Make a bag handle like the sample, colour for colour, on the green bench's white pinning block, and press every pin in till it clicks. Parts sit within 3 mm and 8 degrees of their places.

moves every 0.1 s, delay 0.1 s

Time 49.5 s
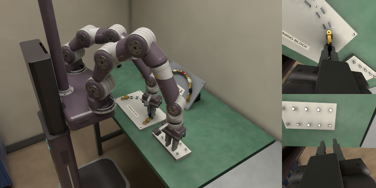C536 R537703429500600500570500428026e501587446 L516718498500600500587500450010e471611519

L499505500
L499505500
L499504500
L499502501
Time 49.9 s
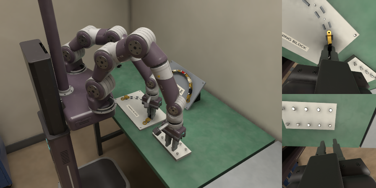C536 R537703429500600500570500428026e501587446 L516720498500600500587500450010e471613518

hold
hold
L499499500500500500516
hold
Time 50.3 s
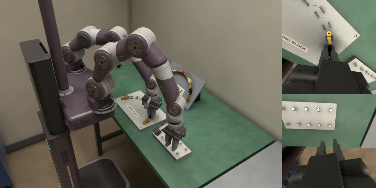C536 R537703429500600500570500428026e501587446 L516721498500600500587500450010e472613518

hold
hold
hold
L499495500
L498489500
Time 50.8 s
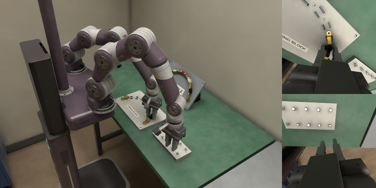C536 R537703429500600500570500428026e501587446 L516721498500600500587500450026e472613518

L497479501
L496470502
L493471504
L489479505
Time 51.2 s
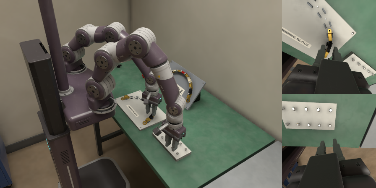C536 R537703429500600500570500428026e501587446 L516711498500600500587499450026e468605520

L487487505
L488493505
L492497504
L496499502
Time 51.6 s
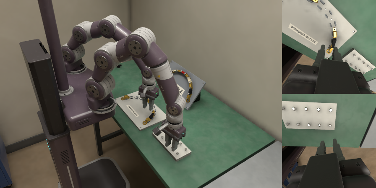C536 R537703429500600500570500428026e501587446 L511706500500600500587500450026e465601521

hold
hold
hold
B501502496
B503507485
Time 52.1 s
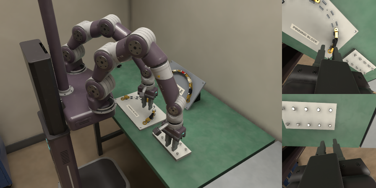C536 R537703429500600500570500428026e501587446 L511706501500600500587500450026e465600521

B506514470
B509521457
B511526446
B513530436
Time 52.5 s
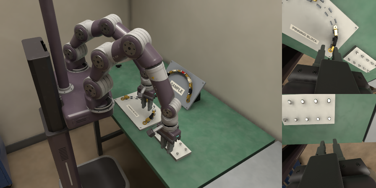C536 R528703425500600500562500422026e492587445 L509706499500600500581500442026e466600525

B515533431
B516534429
B515533430
B514531434
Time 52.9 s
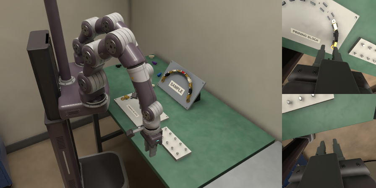C536 R509703420500600500544500410026e478587447 L506706496500600500567500426026e469600530

B512527442
B510522452
B507516465
B504510480
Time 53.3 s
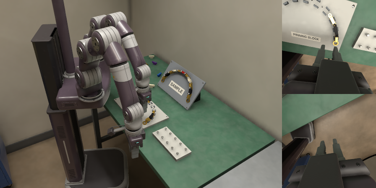C536 R493703419500600500529500404026e469588449 L503706494500600500554500416026e472601533

hold
hold
hold
hold
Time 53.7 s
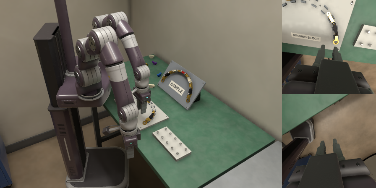C536 R491703419500600500527500404026e468587450 L503706494500600500552500415026e472601534

hold
L500499511
L500500523500501500500
L501500540500502500500
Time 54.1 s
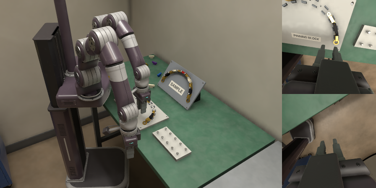C536 R491703419500600500527500404026e468587450 L503707495500600500552500415026e473600535

L502501554500503500500
L502501563500504500500
L502501566500504500500
L502501566501504500500
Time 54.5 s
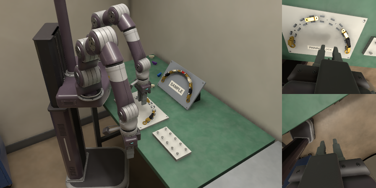C536 R491703419500600500527500404026e468587450 L504707517500600499548499412026e474593546

L502501566501505500500
L502502566501505500500
L502502567501504500500
L502501567502504500500
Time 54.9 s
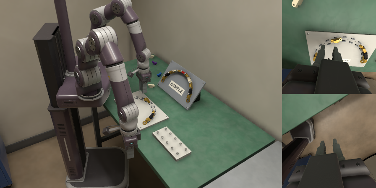C536 R491703419500600500527500404026e468587450 L505708549500600498541499409026e477588566

L502501567502505500500
L502501567501505500500
L502501567501505500500
L502502567502505500500
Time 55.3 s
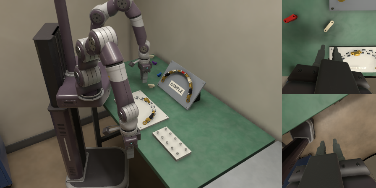C536 R491703419500600500527500404026e468588450 L506709578500600498535498406026e479587583

L502502567502504500500
L502501567502504500500
L503501567502505500500
L502501568502505500500
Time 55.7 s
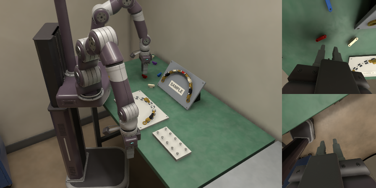C536 R491703419500600500527500404026e468588450 L507710606500600498528499404026e479589600

L502501568502505500500
L502501567502505500500
L503502565502504500500
L502506557501503500500
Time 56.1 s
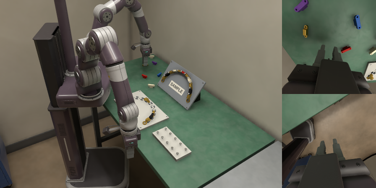C536 R491703419500600500527500404026e468588450 L508710631500600499522499402026e478593612

L501509546
L501510529502501500500
L500510514
L500506505
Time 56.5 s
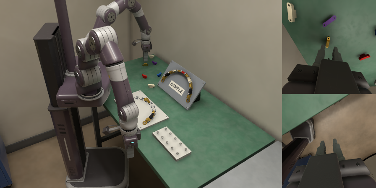C536 R491703419500600500527500404026e468588450 L509715651500600499518499402026e479601624

hold
L499500500
hold
hold
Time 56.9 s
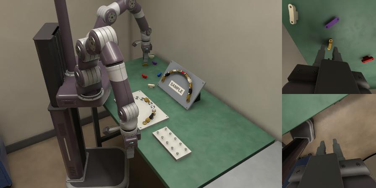C536 R491703419500600500527500404026e468588450 L509716652500600500519500402026e479601625

hold
L500499499
hold
hold
hold
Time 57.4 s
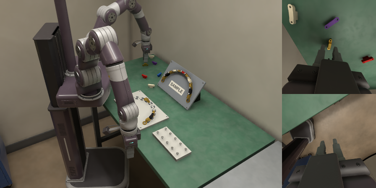C536 R491703419500600500527500404026e468588450 L509716652500600500519500402026e480601624

L499509499
L499518498
L500518499
L500513500
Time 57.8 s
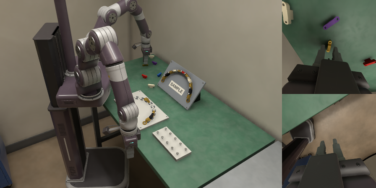C536 R491703419500600500527500404026e468588450 L509722651500600500519500402026e482605626

L499507500
hold
hold
L499499500500500500474
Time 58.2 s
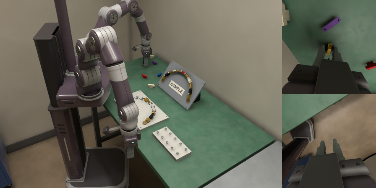C536 R491703419500600500527500404026e468587450 L509724651500600500519500402026e482607627

hold
hold
hold
L499498500
L499490500
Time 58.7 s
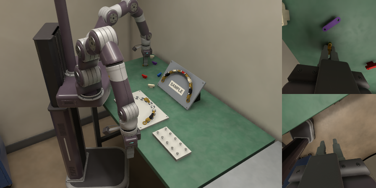C536 R491703419500600500527500404026e468588450 L509724651500600500519500402010e482607627

L499480498
L497470489500502500500
L496465476500503500500
L494474459499504500500
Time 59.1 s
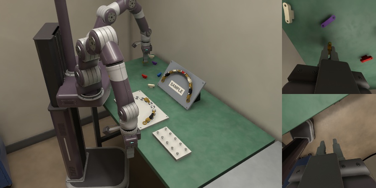C536 R491703419500600500527500404026e468587450 L508712646500600501516501401010e478597620

L492486445499506500500
L490495438499506501500
L490498437499506501500
L490500436499507500500
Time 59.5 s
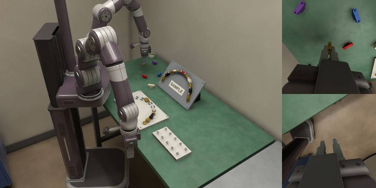C536 R491703419500600500527500404026e468587450 L505709621500600501508501400010e477589605

L490500436498507500500
L490500437498506500500
L490500437498506500500
L490500436498507500500
